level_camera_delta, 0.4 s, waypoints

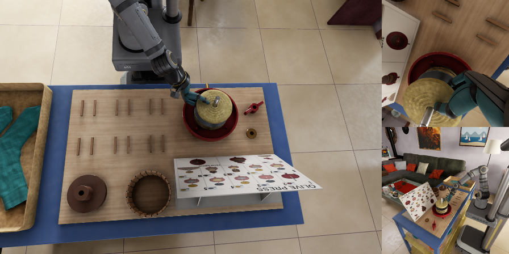R 114 726 325, 92 26 -29, -25 97 7, 14, tips 13 24 104, 18 51 105, 3 51 105. Base. Camera 1692, 8 95 31, 100 -9 0

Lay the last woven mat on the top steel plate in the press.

R501497500501500503514t500493500i500508500m500508500 B500500500
